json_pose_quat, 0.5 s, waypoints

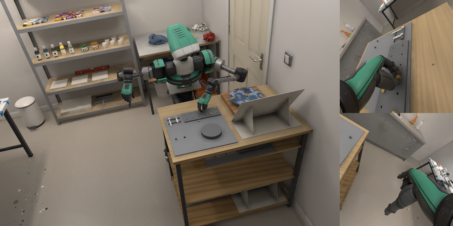R 400 -475 177, -1 0 -100, 94 -35 0, 70, tips 15 -12 123, 16 102 125, 6 44 74, -10 40 66, -22 39 60. L 487 28 30, -1 1 -100, -50 87 1, 7, tips 16 -36 124, 23 -58 125, 7 -58 125, -9 -40 62, -21 -39 56. Base. Camera 2097 -416 1246, -80 10 -59, 21 97 -12
{"right": {"position": [0.400, -0.475, 0.177], "rotation": [0.000, 0.820, 0.572, -0.003], "gripper": 0.070, "thumb": [0.015, -0.012, 0.123], "index": [0.016, 0.102, 0.125], "middle": [0.006, 0.044, 0.074], "ring": [-0.010, 0.040, 0.066], "little": [-0.022, 0.039, 0.060]}, "left": {"position": [0.487, 0.028, 0.030], "rotation": [0.003, 0.256, -0.967, -0.005], "gripper": 0.007, "thumb": [0.016, -0.036, 0.124], "index": [0.023, -0.058, 0.125], "middle": [0.007, -0.058, 0.125], "ring": [-0.009, -0.040, 0.062], "little": [-0.021, -0.039, 0.056]}, "base": [0.000, 0.000, 0.000]}

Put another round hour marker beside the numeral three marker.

{"right": {"rotation": [-0.001, 0.819, 0.573, -0.002], "thumb": [0.016, -0.012, 0.123], "index": [0.015, 0.105, 0.124], "middle": [0.006, 0.044, 0.075], "little": [-0.021, 0.039, 0.060]}, "left": {"position": [0.487, 0.028, 0.038], "rotation": [0.002, 0.257, -0.966, -0.002], "gripper": 0.000, "thumb": [0.016, -0.043, 0.122], "index": [0.023, -0.055, 0.124], "middle": [0.006, -0.054, 0.123], "ring": [-0.009, -0.040, 0.058], "little": [-0.021, -0.041, 0.054]}}
